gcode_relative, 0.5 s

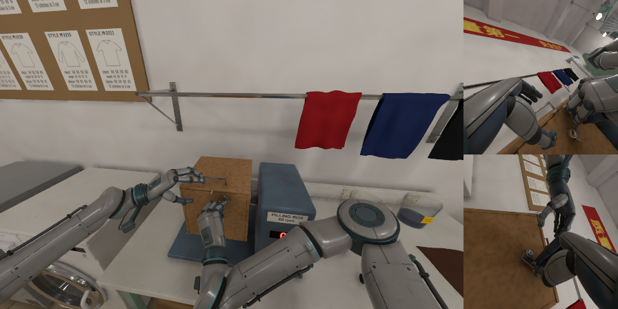R 519 0 289, 87 -43 -22, 46 58 68, 2, tips 15 41 121, 21 59 122, 4 58 123, -12 56 120, -28 58 108. L 544 75 356, 25 -82 -51, -14 49 -86, 70, tips 15 -5 122, 21 -90 123, 4 -90 123, -12 -91 120, -28 -91 104. Camera 141 -8 673, 90 -8 -44, -9 -100 0

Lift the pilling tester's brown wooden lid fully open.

T1 G91 G1 X-0.5 Y-0.3 Z-11.4 A18.4 B-4.7 C-1.0 S0.0
T2 G91 G1 X4.5 Y-60.7 Z0.4 A0.0 B0.0 C0.0 S69.8
